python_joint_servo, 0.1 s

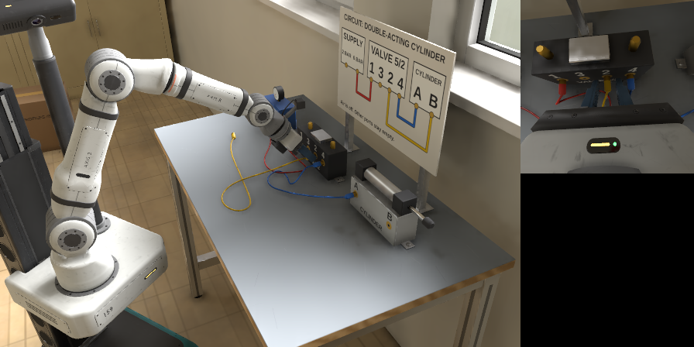R joints -54 20 101 3 19 -4, 445 529 56, 37 53 -77, 82 -57 0, 30. Torso joints 256. Base. Camera 1007 -526 765, -48 69 -54, 84 54 -6
arm.servo_j([-0.936, 0.358, 1.761, 0.049, 0.326, -0.068])
arm.gripper.move(0.030)
torso.move(0.256)
base.move(0.000, 0.000, 0.000)

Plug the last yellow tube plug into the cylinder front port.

arm.servo_j([-0.936, 0.327, 1.773, 0.047, 0.343, -0.066])
